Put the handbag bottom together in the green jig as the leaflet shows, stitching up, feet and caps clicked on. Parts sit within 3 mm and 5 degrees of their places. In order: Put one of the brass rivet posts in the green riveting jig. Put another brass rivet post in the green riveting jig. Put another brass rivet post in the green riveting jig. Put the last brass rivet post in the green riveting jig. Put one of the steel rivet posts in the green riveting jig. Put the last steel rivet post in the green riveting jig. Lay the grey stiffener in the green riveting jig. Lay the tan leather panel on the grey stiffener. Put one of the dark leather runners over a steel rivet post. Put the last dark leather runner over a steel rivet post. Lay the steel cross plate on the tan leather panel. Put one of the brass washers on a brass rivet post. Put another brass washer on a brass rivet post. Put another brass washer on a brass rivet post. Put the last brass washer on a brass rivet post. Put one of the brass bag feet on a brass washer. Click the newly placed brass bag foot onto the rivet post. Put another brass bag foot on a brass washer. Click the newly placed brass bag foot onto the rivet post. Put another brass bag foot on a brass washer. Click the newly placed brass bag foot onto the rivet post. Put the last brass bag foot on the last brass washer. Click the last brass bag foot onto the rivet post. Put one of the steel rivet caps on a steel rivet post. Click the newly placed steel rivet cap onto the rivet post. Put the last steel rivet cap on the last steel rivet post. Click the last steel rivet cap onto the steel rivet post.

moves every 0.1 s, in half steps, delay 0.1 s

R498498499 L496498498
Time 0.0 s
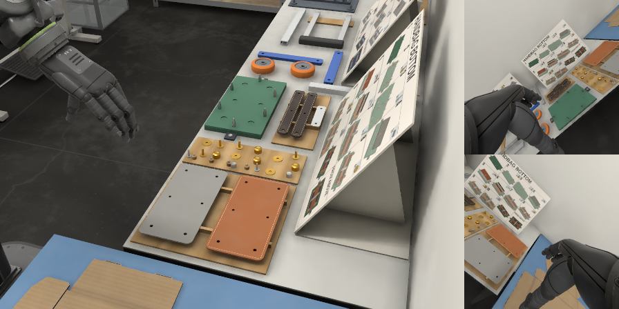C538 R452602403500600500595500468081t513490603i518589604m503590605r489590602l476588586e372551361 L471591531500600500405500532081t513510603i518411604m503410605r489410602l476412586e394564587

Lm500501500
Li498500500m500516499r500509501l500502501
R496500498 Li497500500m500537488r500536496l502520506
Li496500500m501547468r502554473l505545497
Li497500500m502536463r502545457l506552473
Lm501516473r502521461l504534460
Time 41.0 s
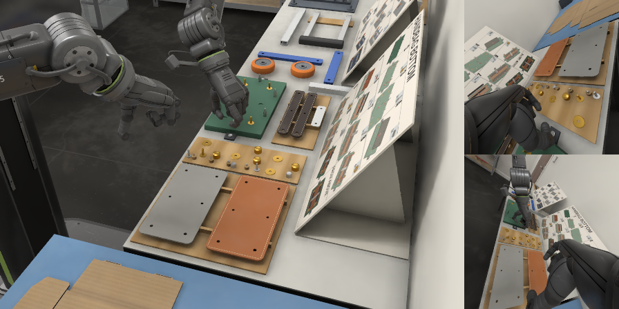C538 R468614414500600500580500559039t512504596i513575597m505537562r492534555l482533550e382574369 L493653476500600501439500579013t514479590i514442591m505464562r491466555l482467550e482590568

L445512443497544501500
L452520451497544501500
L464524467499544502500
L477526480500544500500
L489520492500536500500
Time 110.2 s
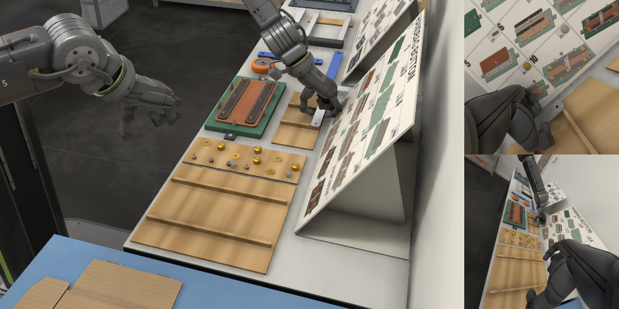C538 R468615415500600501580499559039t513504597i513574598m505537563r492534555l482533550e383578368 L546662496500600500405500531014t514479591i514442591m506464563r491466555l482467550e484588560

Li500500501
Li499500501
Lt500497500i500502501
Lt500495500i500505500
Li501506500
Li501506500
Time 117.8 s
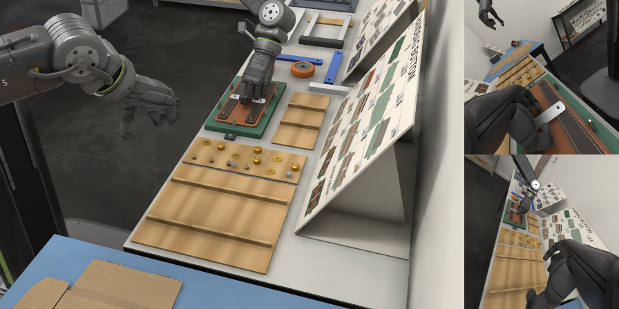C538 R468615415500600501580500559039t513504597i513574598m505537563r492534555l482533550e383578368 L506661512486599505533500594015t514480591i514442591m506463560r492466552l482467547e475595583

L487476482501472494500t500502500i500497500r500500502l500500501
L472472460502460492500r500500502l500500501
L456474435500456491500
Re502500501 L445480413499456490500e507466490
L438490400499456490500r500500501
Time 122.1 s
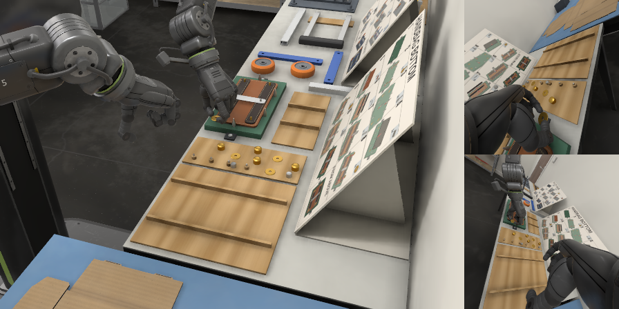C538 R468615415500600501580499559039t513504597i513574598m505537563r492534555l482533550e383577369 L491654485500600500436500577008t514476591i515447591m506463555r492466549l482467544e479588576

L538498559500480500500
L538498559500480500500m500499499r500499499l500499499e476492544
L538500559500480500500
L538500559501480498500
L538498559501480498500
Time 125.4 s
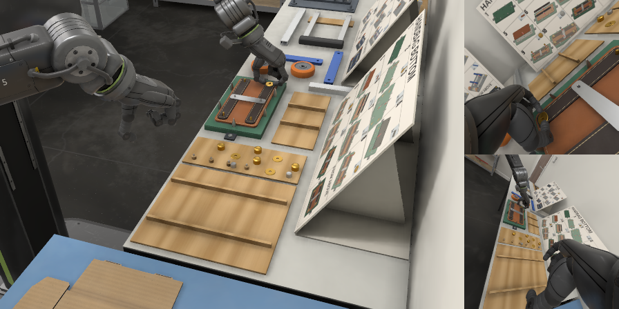C538 R468615415500600501580500559039t513504597i513574598m505537563r492534555l482533550e383577369 L520661529500600500405500532009t514476591i515447591m506462553r492465547l482465542e463590599

Lt501500500i500501500
Lt500501500i500499500
Lt500502500i500498499
Lt499503500i500497500
Lt499506501i499493500m500501504r500500501l500501501
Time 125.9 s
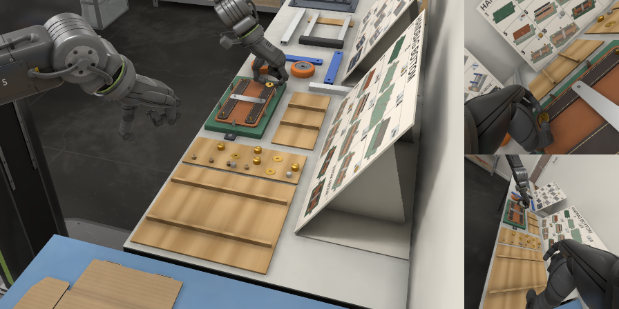C538 R468615415500600501580500559039t513504597i513574598m505537563r492534555l482533550e383577369 L520661529500600500405500532011t515477591i515446591m506462553r492465547l482465542e463590599

Lt499504500m500502506r500501505l500502504
Lm500501506r500500504
Lm500500505r500501503l501501505
Lm500500504r500500502
Ll501500503
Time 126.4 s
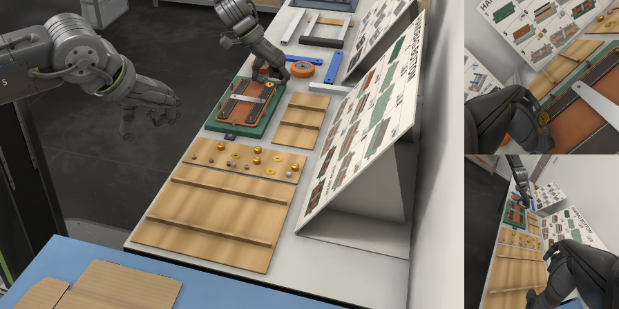C538 R468615415500600501580500559039t513504597i513574598m505537563r492534555l482533550e383577369 L520661529500600500405500532018t514482591i514440591m506463560r492466552l482467547e463590599

Lr500500502
L496490498500498500500
L497472494500494500500r499500502l500500501
L490460472500492500500
L481458439500490500500
L468468408500490500500e551488444
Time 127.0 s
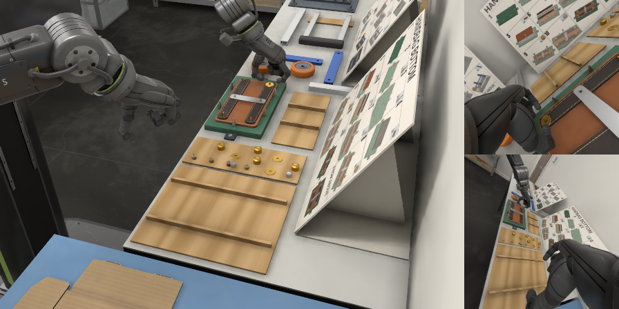C538 R468615415500600501580500559039t513504597i513574598m505537563r492534555l482533550e383577369 L520657528500600499404500529018t513482591i514439591m506464562r491466555l482467550e463590598

L464480387500490500500r500501501e564490421
L459492375500490500500e571496400
L458496372500488500500e568502391
L456496371500488500500e563500380
L456498371500490500500e556478367
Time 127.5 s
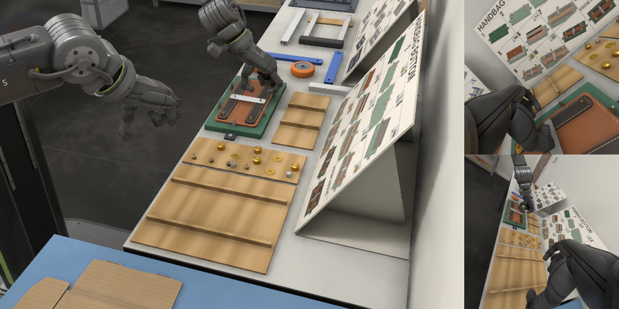C538 R468615415500600501580500559039t513504597i513574598m505537563r492534555l482533550e383578369 L513653505500600500402500522018t513482591i514439591m506464562r491467556l482467550e476588582

L456500371500490500500e547458355
L458500372500490500500e533444343
L459504378500488500500e516440336
L461512383501488498500e502450337
L467520405501488498500e494474365
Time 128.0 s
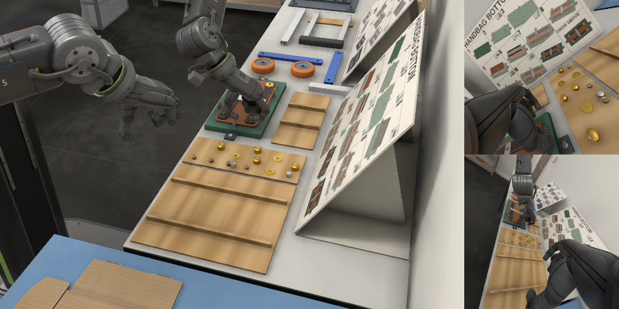C538 R468615415500600501580500559039t513504597i513574598m505537563r492534555l482533550e383577369 L504654477499600500401499514018t513482591i514439591m506464562r491467556l482467550e485580551

L476530435498490499500e493500405
L488528464498492499500e496516445
L494518485
hold
hold
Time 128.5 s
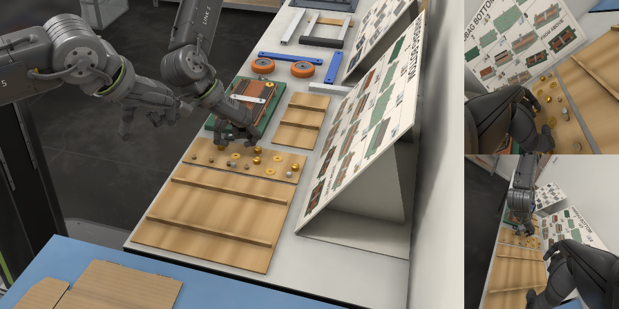C538 R468615414500600501580499559039t513504597i513574598m505537563r492534555l482533550e383577369 L500659463500600500400500507018t513482591i514439591m506464562r491467556l482467550e484578531

hold
L498512504t501497500i500503500
L498526504i500502499r500500499
L498532504t501495499i501505499m500500498r500500498l500500498
L499528502t500501500i500501500m499500500r500499500l500501500
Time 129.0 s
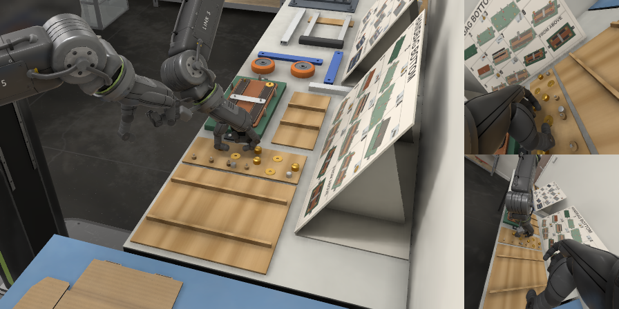C538 R468615415500600501580499559039t513504597i513574598m505537563r492534555l482533550e383577368 L499662463500600500400500507013t514479591i514442591m506464562r491467555l482467550e484581530

L499522502t500499499i500502500m500500499r500499500l500500499
L499514502t500501500i500499501m500500501r500500501l500500501
Lt500499500i500502500
Li500499500
hold
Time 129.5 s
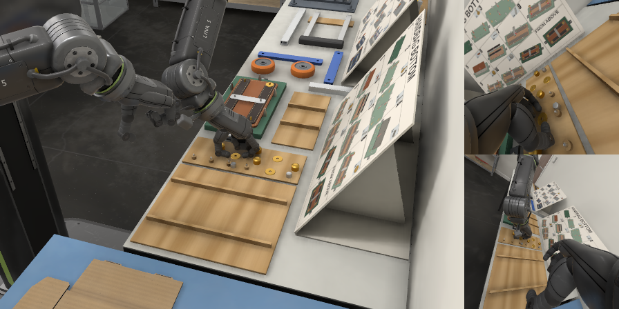C538 R468615415500600501580499559039t513504597i513574598m505537563r492534555l482533550e383577368 L499665463500600500400500507012t514478590i514444591m505464562r491466555l482467550e484583530

Lt500496500i500504501
Lt500495500i500504501
hold
Li500505500
Lt500500499i500502499
Lt501497498i501505498m500500498r500500498l501500498
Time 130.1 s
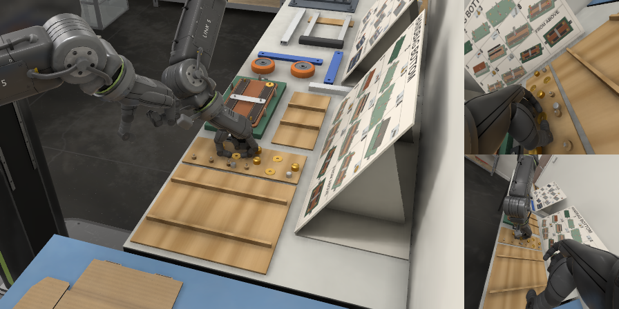C538 R468615415500600501580499559039t513504597i513574598m505537563r492534555l482533550e383577368 L500665463500600500400500507008t514475591i515447592m505464562r491466555l482467550e484583530

L498494504m500500497
L498478504t501495498i501505498r500500497
L499460506m500500497l501500498
L500448513m500500497r500500498e497456514
L501446528r500500498l500500498e494440519
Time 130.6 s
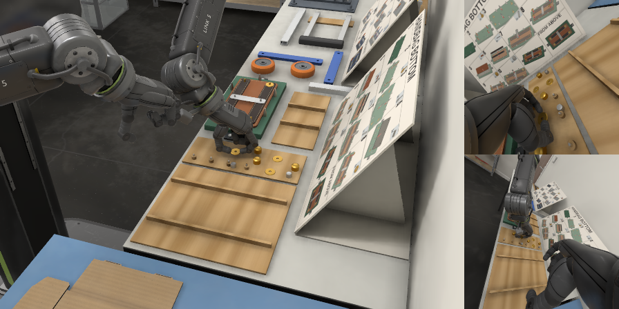C538 R468615414500600501580499559039t513504597i513574598m505537563r492534555l482533550e383577368 L499660463500600500400500507008t515476590i515447591m505464558r492466552l483467547e484580531

L503456545m500500497r500500498l500500498e494444531
L502470558e496456545
L504482568m500500498r500500498l500499498e498470558
L505490571
L504494573m500499498r500499498
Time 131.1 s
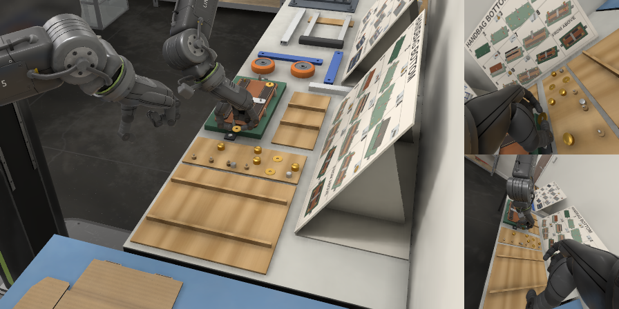C538 R468615415500600501580499559039t513504597i513574598m505537563r492534555l482533550e383577369 L500654475500600499400500507008t515476590i515447591m505464554r492467550l482466544e483570542

L504498573
L504498573e497506573
L504498573m500499499r500499499l500499499
L506498574
L504500573
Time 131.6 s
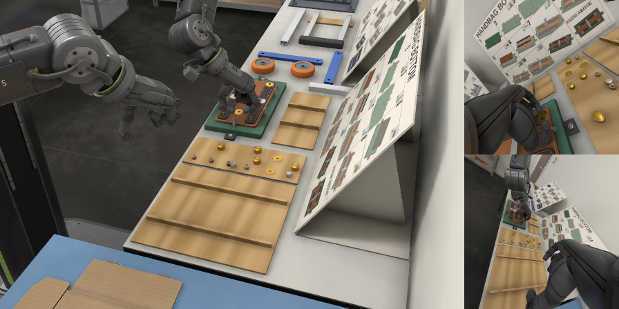C538 R468615415500600501580499559039t513504597i513574598m505537563r492534555l482533550e383577368 L501654489500600500400500507009t515476590i515447591m505462553r492465548l482466543e483571554

L505500571
L505500571e480498566
L505500571r500499499e477504572
L505498571e474516577
L504500573e469530586
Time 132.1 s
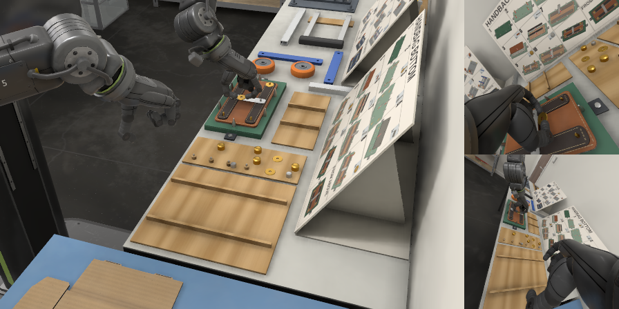C538 R468615415500600501580499559039t513504597i513574598m505537563r492534555l482533550e383577369 L503654505500600499400500507009t515476590i515447591m505462552r492464547l482465543e478572573

L504500573e464540587
L504500573e459540584
L505500571e454538580
L505500571e449540577
L505502571e446542571
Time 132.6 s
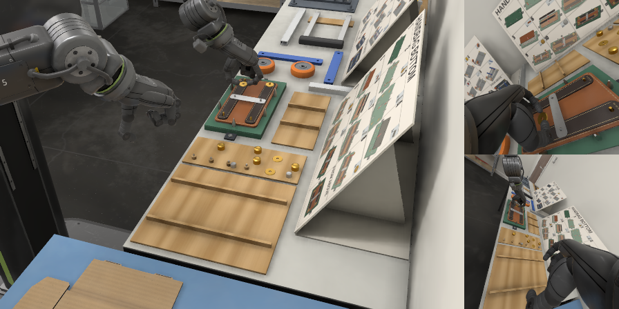C538 R468615415500600501580499559039t513504597i513574598m505537563r492534555l482533550e383577368 L504654519500600500400500507009t515476590i515447591m505462552r492464547l482465543e471578588

L502506572e443540567
L503512565e448532558
L503518554e458526543
L502518538e473520524
L500512521
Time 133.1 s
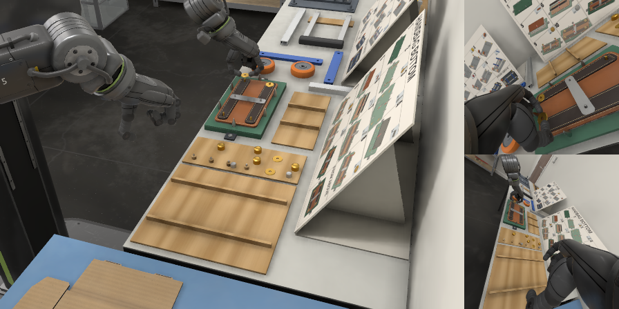C538 R468614415500600501580499559039t513504597i513574598m505537563r492534555l482533550e383577368 L505656532500600500400500507009t515476590i515447591m505462552r492464547l482465543e460586602

hold
hold
hold
L496504498
L496510498
L496512498
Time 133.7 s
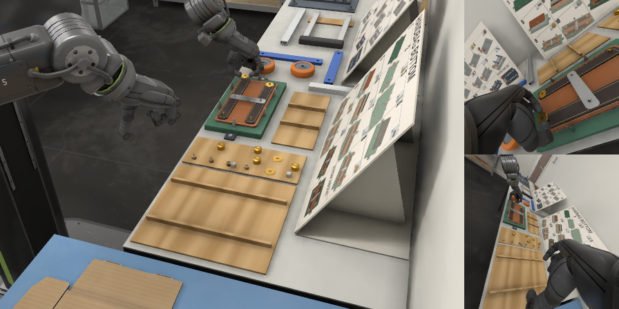C538 R468615415500600501580500559039t513504597i513574598m505537563r492534555l482533550e383577369 L505658534500600500400500507009t515476590i515447591m505462552r492464547l482465543e458588603

L496510500
L497510501
L497512501
hold
hold
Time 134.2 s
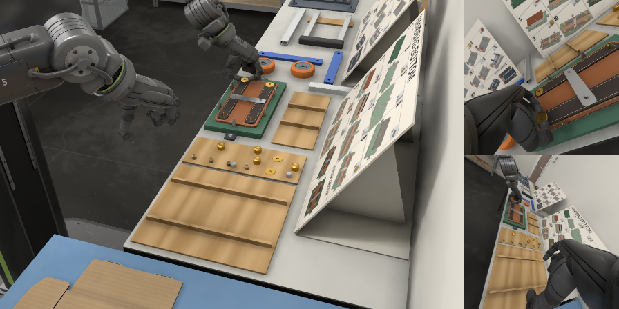C538 R468615415500600501580500559039t513504597i513574598m505537563r492534555l482533550e383577368 L505661534500600500400500507009t515476590i515447591m505462552r492464547l482465543e459589603

hold
hold
Lt500496498i500504499
Lt500499500i500501500
Lt500501500i500499500
Lt500502500
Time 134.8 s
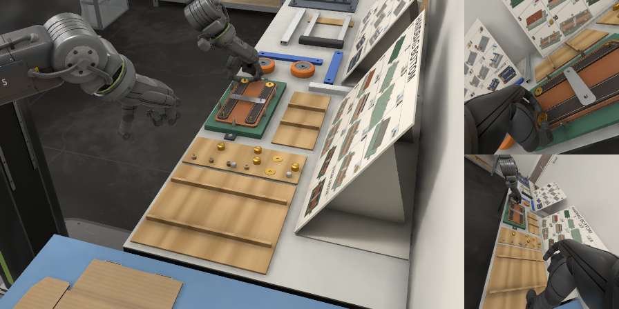C538 R468615415500600501580500559039t513504597i513574598m505537563r492534555l482533550e383577368 L505661534500600500400500507009t515476590i515447592m505462552r492464547l482465543e459589603

Lt500503500i500497499
Lt499506500i499493500m500501504r500500502l500500501
Lm500502506r500501503l500502505
Lt499503500m500501507r500502506
Lm500500505l500501502
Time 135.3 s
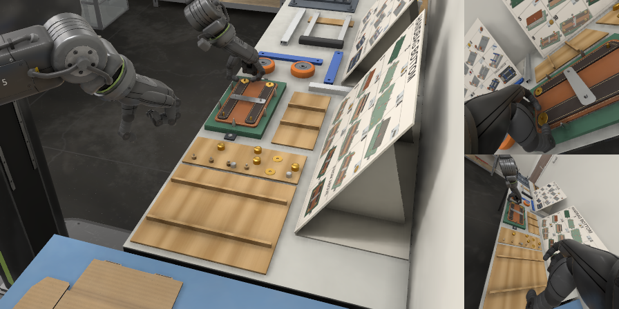C538 R468615415500600501580500559039t513504597i513574598m505537563r492534555l482533550e383577368 L505661534500600500400500507017t514482590i514440591m505464557r492465549l482467546e459589603

Lm500500504r500500503l501500501
L498496499500502500500r500500502l501500501
L500482491500514500500r500500502l501500503
L503466477500528500500m500500501l500500501
L512458445500538500500l500500501
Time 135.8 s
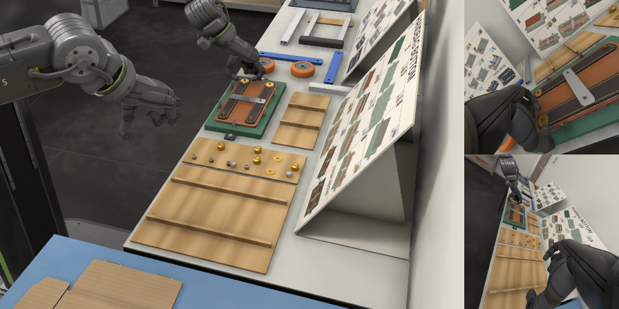C538 R468615415500600501580500559039t513504597i513574598m505537563r492534555l482533550e383577368 L505659532500600500401500514018t514482590i514440591m505464562r492466555l482467549e459588603

L518458412500544500500r500500501l500500501
L525472384500544500500e570472429
L526484368498544499500e578474406
L527494362498544499500e578478394
L528496360498544499500e570486392
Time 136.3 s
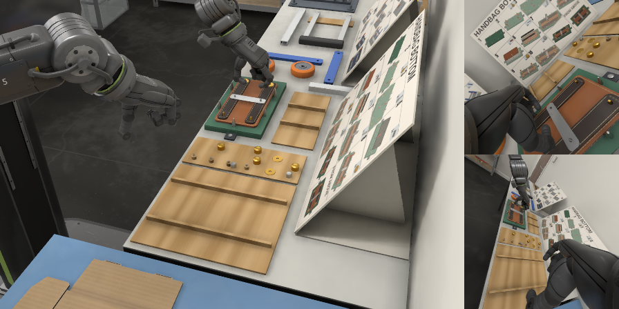C538 R468615415500600501580500559039t513504597i513574598m505537563r492534555l482533550e383578369 L510653509500600501410499544018t514482590i514440591m505464562r492466556l482467550e472583588

L528496360498544499500e562486390
L525498361498544499500e554492384
L528498360498544499500e546494377
L527500362498544499500e537498377
L527508367498544499500e529506375
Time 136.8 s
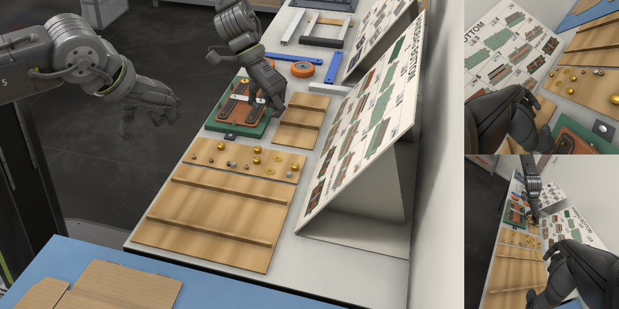C538 R468615415500600501580500559039t513504597i513574598m505537563r492534555l482533550e383577368 L516653482499600501427499568018t514482590i514440591m505464562r492466556l482467550e481581569

L524516376496544498500
L519526406496544498500
L513532439496542498500
L507526470496528498500
hold
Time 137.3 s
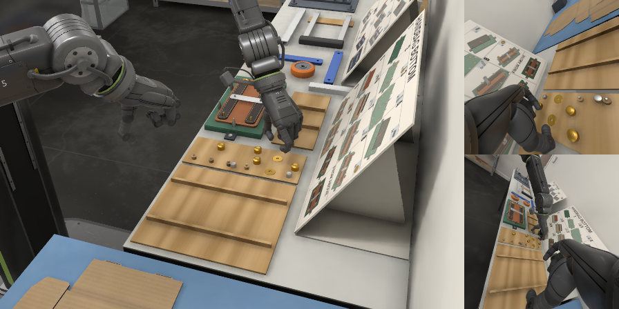C538 R468615414500600501580499559039t513504597i513574598m505537563r492534555l482533550e383577368 L520658461499600501452499588018t514482590i514440591m505464562r492466556l482467550e486585547

L500504500498504499500
hold
hold
hold
L498514504t500499500i500501500
L498526504t500496499i500503499m500500499r500500499l500500499
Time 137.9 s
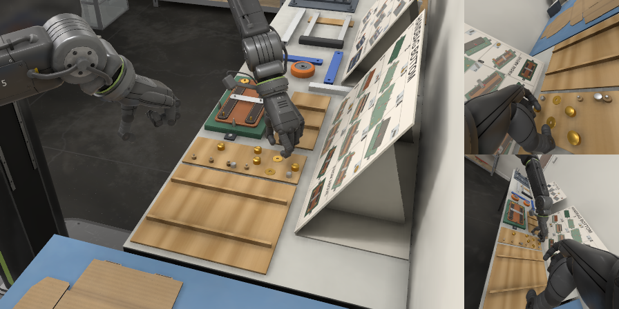C538 R468615415500600501580499559039t513504597i513574598m505537563r492534555l482533550e383577368 L521659460500600500456500590018t514482590i514440591m505464562r492466556l482467550e486587546

L496532503t500498500i500502500m499500500r499500500l501500500
L497530501l500500499
L499520502t501497499i501503499m500500499r500500498l500500499
L499514502t500501500i500501500m501500500r501500500l500500501
Lt500498499i500503499m501500499r500500499l501500500
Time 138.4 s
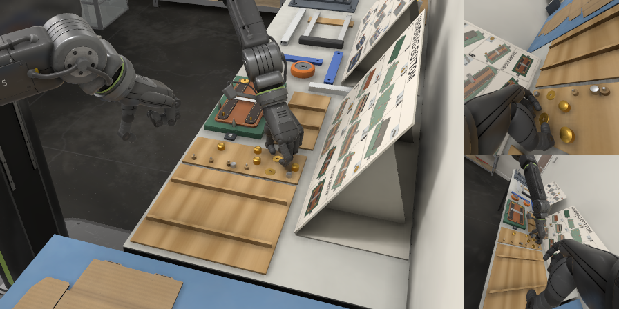C538 R468615415500600501580499559039t513504597i513574598m505537563r492534555l482533550e383577368 L521665460500600500455500590012t514478590i515443591m505464561r492466554l482467549e486591545

Lt500500501i499499501m500500501r500500501l500500501
Li500499501
Lt500497501i500504501
Lt501496500
Lt501496500
Lt500497500i500505501
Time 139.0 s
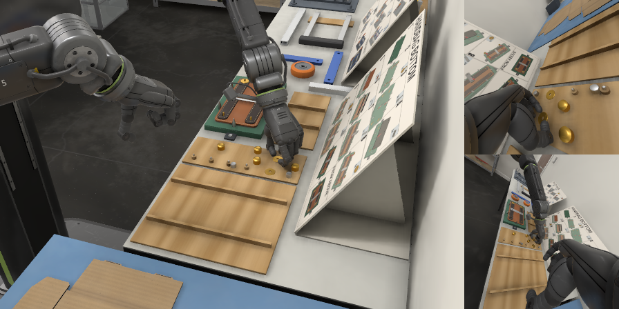C538 R468615415500600501580499559039t513504597i513574598m505537563r492534555l482533550e383577368 L521665460500600500455500590008t514476591i515447591m505464562r492466555l482467550e486591544

Lt500500499i500501499
Lt501497498i501504498m500500498r500500498l500500498
Lt501496497i501504497m500500497l501500498
Lt501495498i501505498r500500497
L496492503500496500500m500500497l501499498
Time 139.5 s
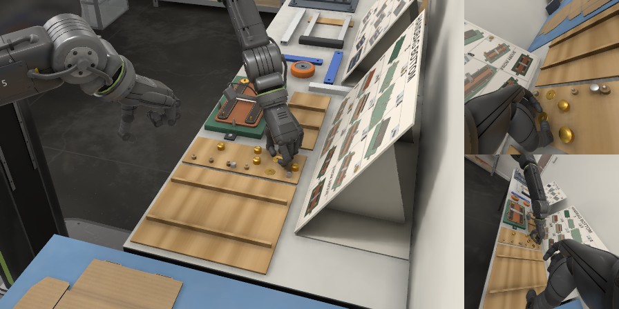C538 R468615415500600501580499559039t513504597i513574598m505537563r492534555l482533550e383577368 L521666460500600500455500590008t515476590i515447591m505464560r492466554l482467549e486591544

L496478503500488500500m500500497r500500498e499478497
L495462504501480498500t500495498r500500498l500500498e499464502
L493450510500476500500m500500497r500500498l500500498e498454508
L485448519500474500500
L475456534500474500500m500500497r500500498l500500498
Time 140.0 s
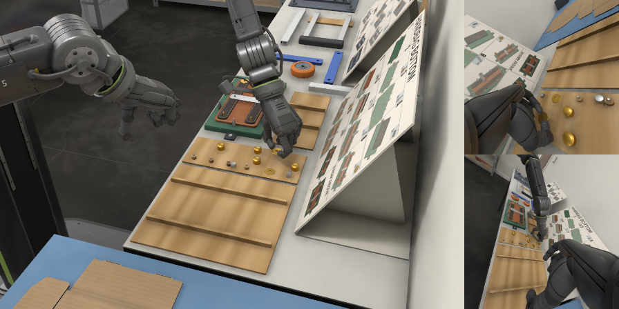C538 R468615414500600501580499559039t513504597i513574598m505537563r492534555l482533550e383577369 L520658461500600500444500583008t515476590i515447591m505464555r492466550l482466546e486584546

L464470546500474500500
L458480552500474500500
L457488554500474500500m500499499r500499498l500499499
L456494556500474500500
L456496556500474500500
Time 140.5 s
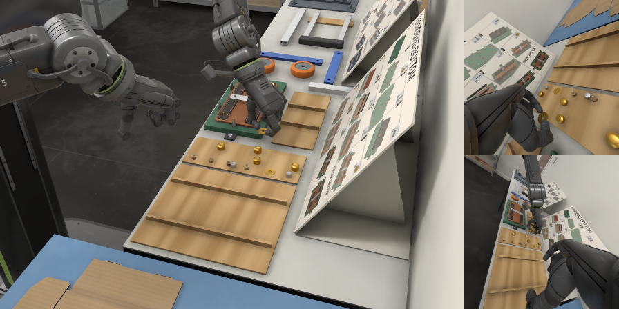C538 R468615415500600501580499559039t513504597i513574598m505537563r492534555l482533550e383577368 L513654470500600500430500572008t515476590i515447591m505463553r492466548l482466544e485580555

L456498556502474501500e491502541
L456498556502474501500e491500538
L456500556502474501500r499499499l500499499e490500540
L456500556500474500500e489504537
L456502556499472502500e489506537
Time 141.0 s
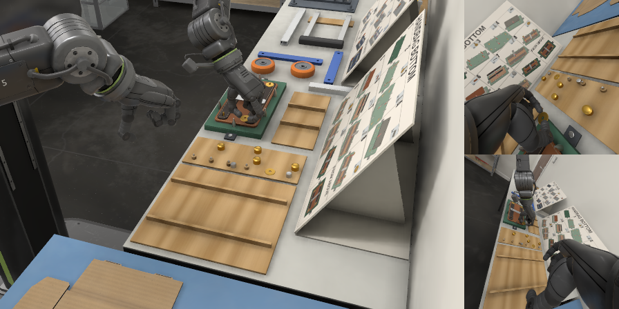C538 R468615415500600501580499559039t513504597i513574598m505537563r492534555l482533550e383577368 L503654483501600500417501555008t515476590i515447591m505463553r491465547l482465543e482581567

L456504556501474503500
L456508556502474501500
L459514550502474501500
L466520541502474501500
L478520529502478501500
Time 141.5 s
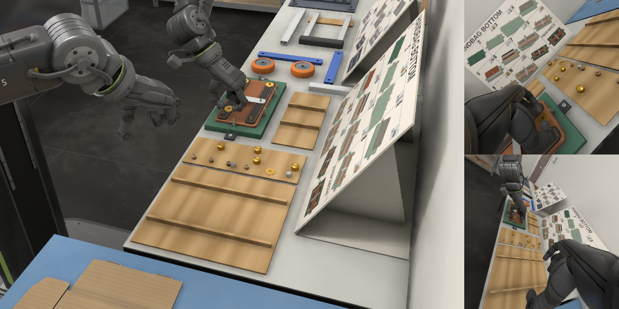C538 R468615415500600501580499559039t513504597i513574598m505537563r492534555l482533550e383577368 L495655493500600499408501540008t515476590i515447591m505463553r491465547l481465543e480583573

L487514516
hold
hold
hold
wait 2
L496504503495500502500
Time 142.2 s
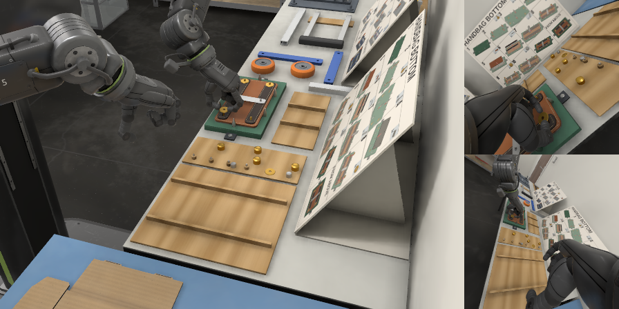C538 R468615415500600501580499559039t513504597i513574598m505537563r492534555l482533550e383577368 L493657495500600500405500532008t515476590i515447591m505463553r491465547l481465543e480585573

L495508504489500503500
L494510506
L497508505
L499510502497500501500
L499512502
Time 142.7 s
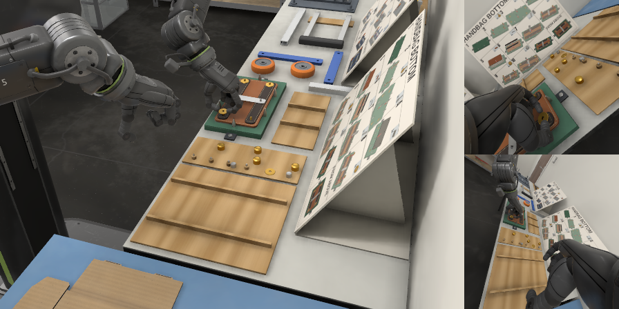C538 R468615415500600501580499559039t513504597i513574598m505537563r492534555l482533550e383577368 L492659496499600495405500533008t515476590i515447591m505463553r491465547l481465543e479587576

L499510502
hold
hold
hold
Lt500496499i501504499r500499500
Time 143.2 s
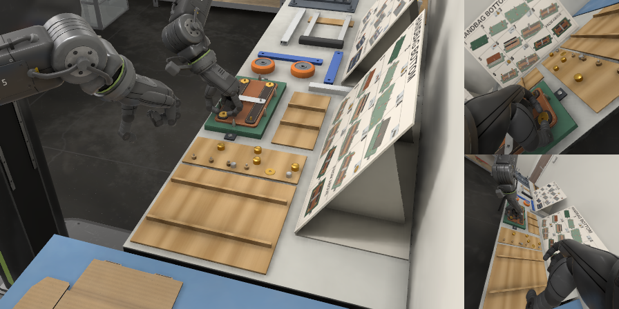C538 R468615415500600501580499559039t513504597i513574598m505537563r492534555l482533550e383577368 L493661496498600495405500532008t515476590i515447591m505463553r491465547l481465543e479588576

Lt500499500i500501500r500499500
Lt500501500i500499500r500501500
Lt500502500i500498500r500501500
Lt500503500i500497500
Lt499506501i499493500m500501503r500500501l500501503
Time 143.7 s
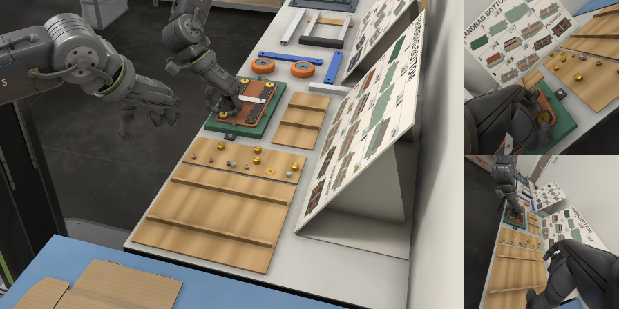C538 R468615415500600501580499559039t513504597i513574598m505537563r492534555l482533550e383577368 L493661496498600495405500532009t515477591i515447591m505463553r491465547l481465543e479588576

Lt500505500m500500505r500501505
Lm500500505r500501504l501502505
Lt500501499m500500505l500501503
Lm500500505r500500504l500500502
Lr500500504l500500501
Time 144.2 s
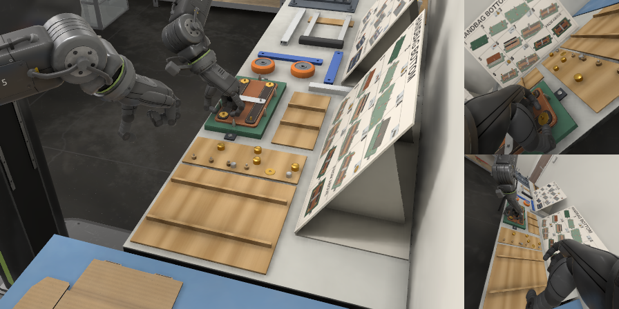C538 R468615415500600501580499559039t513504597i513574598m505537563r492534555l482533550e383577368 L493661496498600495405500532018t514482591i514440591m505463559r491466551l482467547e479588576

Lm500500502l501500501
L498496499500498500500l501500501
L500484496500488500500r500500501e507486483
L505470487502476501500l500500501
L520462463503466499500e524472431
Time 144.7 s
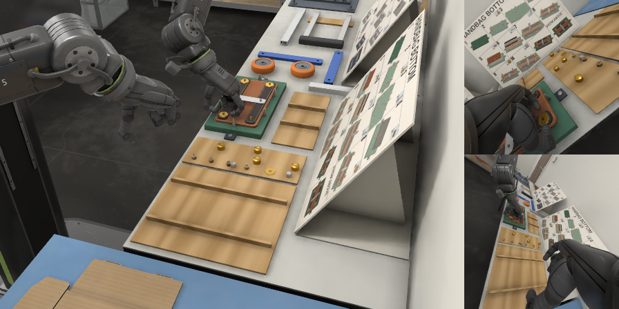C538 R468615415500600501580500559039t513504597i513574598m505537563r492534555l482533550e383577368 L493660496498600495405500531018t514482590i514440591m505463562r491466555l482466549e479587575

L532462438504462500500e530458398
L545470413503462499500e528442365
L550480400503462499500e518434341
L553490394503462499500e505440336
L554492393503462499500e491454340
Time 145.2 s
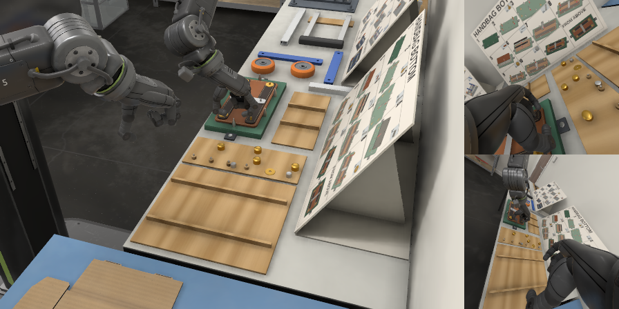C538 R468615415500600501580500559039t513504597i513574598m505537563r492534555l482533550e383577369 L501654480499600497400499502018t514482590i514440591m505463562r491466555l482467549e485575547

L557496392501462498500e483482347
L558500393501462498500e478512361
L554508397501462498500
L547518409501464498500
L533526436501464498500e476578410
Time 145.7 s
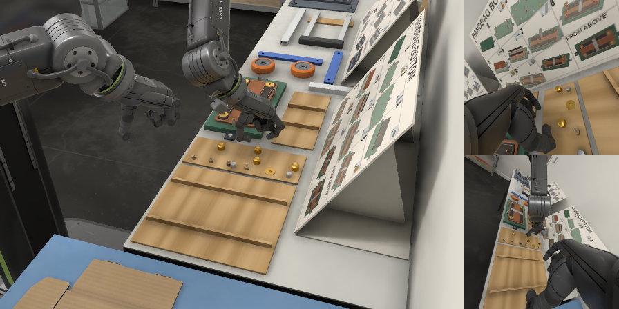C538 R468615414500600501580500559039t513504597i513574598m505537563r492534555l482533550e383577369 L512654459499600499403499476018t514482590i514440591m505463562r491466555l482467549e481575522

L518532462501466498500
L509524484501474498500
L502514496
hold
hold
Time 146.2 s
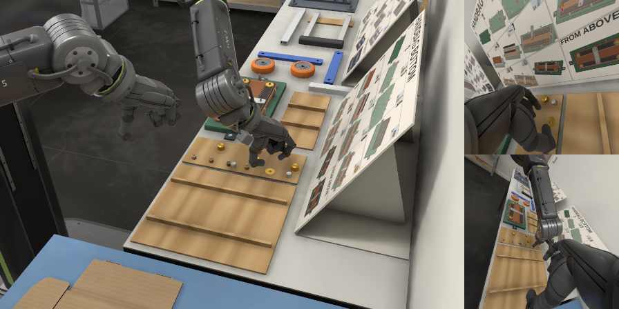C538 R468615414500600501580499559039t513504597i513574598m505537563r492534555l482533550e383577369 L517659450499600500410500456018t514482590i514440591m505463562r491466555l482467549e477587508

hold
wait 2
L500500504
hold
L499498506
hold
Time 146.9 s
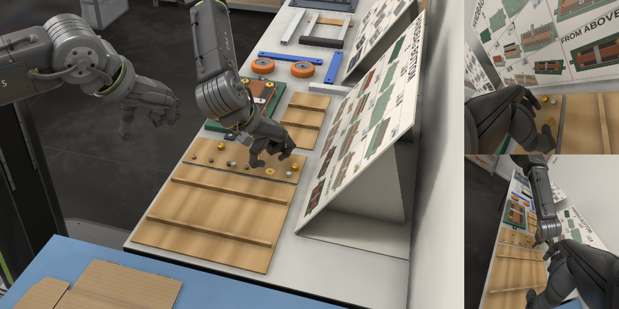C538 R468615414500600501580499559039t513504597i513574598m505537563r492534555l482533550e383578369 L517659450500600500410500456018t514482590i514440591m505463562r491466555l482467549e477587508

hold
L499498502
hold
L499506502t500498500l501501501
L499520502t500497500i500503499m500500499r500500499l501501500
L497528501t500498500i500502500m500500501r501500500
